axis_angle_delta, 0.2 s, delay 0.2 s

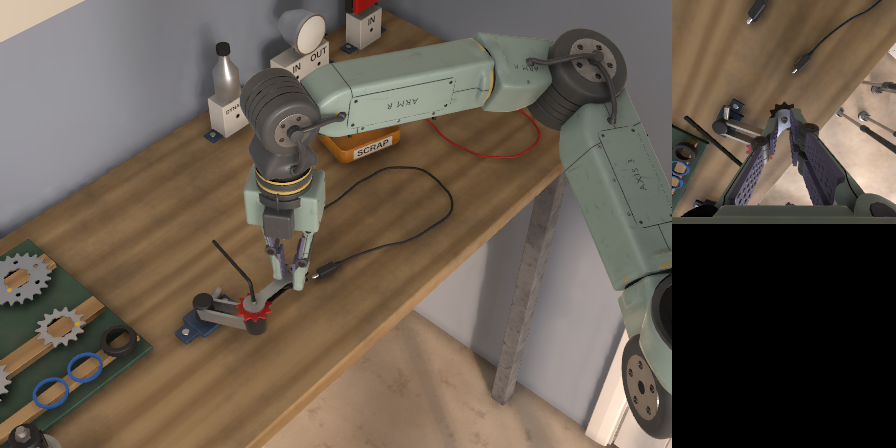R 697 -14 99, 0 0 -100, -97 -23 0, 14. Camera 361 633 940, 27 -63 -72, -92 -39 0

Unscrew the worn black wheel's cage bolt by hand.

position: 0.3 -0.1 0.0; rotation: 0.00 0.00 -1.00 35.4; gripper: 0.0
